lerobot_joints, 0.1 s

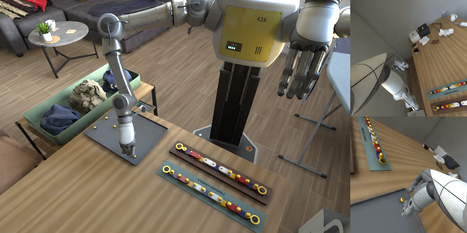R joints 52 74 -99 102 12 -14 73, 582 -358 50, 0 0 -100, 88 48 0, 14, tips 16 29 122, 17 73 124, 7 47 80, -11 44 71. L joints 100 63 -58 123 83 -96 81, 580 128 582, 0 0 -100, -100 0 0, 104, tips 9 10 133, 25 -112 135, 6 -113 135, -11 -113 131. Torso joints 775. Base. Camera 1056 45 863, -66 -27 -71, -37 93 -1
{"right_j1.pos": 51.6, "right_j2.pos": 74.0, "right_j3.pos": -98.5, "right_j4.pos": 101.6, "right_j5.pos": 11.8, "right_j6.pos": -13.9, "right_j7.pos": 73.2, "right_grip.pos": 14, "right_thumb_x.pos": 16.2, "right_thumb_y.pos": 29.4, "right_thumb_z.pos": 122.4, "right_index_x.pos": 17.5, "right_index_y.pos": 73.0, "right_index_z.pos": 124.1, "right_middle_x.pos": 6.7, "right_middle_y.pos": 46.6, "right_middle_z.pos": 79.9, "right_ring_x.pos": -10.6, "right_ring_y.pos": 43.6, "right_ring_z.pos": 71.2, "left_j1.pos": 99.9, "left_j2.pos": 62.7, "left_j3.pos": -58.1, "left_j4.pos": 122.9, "left_j5.pos": 83.3, "left_j6.pos": -96.4, "left_j7.pos": 81.5, "left_grip.pos": 100, "left_thumb_x.pos": 8.8, "left_thumb_y.pos": 10.0, "left_thumb_z.pos": 133.1, "left_index_x.pos": 24.9, "left_index_y.pos": -112.4, "left_index_z.pos": 134.9, "left_middle_x.pos": 6.5, "left_middle_y.pos": -112.6, "left_middle_z.pos": 135.3, "left_ring_x.pos": -11.3, "left_ring_y.pos": -113.2, "left_ring_z.pos": 131.3, "t1.pos": 774.7, "forward.pos": 0.0, "left.pos": 0.0, "turn_left.pos": 0.0}

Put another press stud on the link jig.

{"right_j1.pos": 50.9, "right_j2.pos": 73.5, "right_j3.pos": -98.0, "right_j4.pos": 100.9, "right_j5.pos": 11.5, "right_j6.pos": -13.8, "right_j7.pos": 73.2, "right_grip.pos": 14, "right_thumb_x.pos": 16.4, "right_thumb_y.pos": 29.4, "right_thumb_z.pos": 122.5, "right_index_x.pos": 17.5, "right_index_y.pos": 73.0, "right_index_z.pos": 124.0, "right_middle_x.pos": 6.6, "right_middle_y.pos": 46.7, "right_middle_z.pos": 80.1, "right_ring_x.pos": -10.6, "right_ring_y.pos": 43.7, "right_ring_z.pos": 70.4, "left_j1.pos": 99.9, "left_j2.pos": 62.7, "left_j3.pos": -58.1, "left_j4.pos": 122.8, "left_j5.pos": 83.3, "left_j6.pos": -96.4, "left_j7.pos": 81.5, "left_grip.pos": 100, "left_thumb_x.pos": 8.8, "left_thumb_y.pos": 10.0, "left_thumb_z.pos": 133.1, "left_index_x.pos": 24.9, "left_index_y.pos": -112.4, "left_index_z.pos": 134.9, "left_middle_x.pos": 6.5, "left_middle_y.pos": -112.6, "left_middle_z.pos": 135.3, "left_ring_x.pos": -11.3, "left_ring_y.pos": -113.2, "left_ring_z.pos": 131.3, "t1.pos": 774.6, "forward.pos": 0.0, "left.pos": 0.0, "turn_left.pos": 0.0}
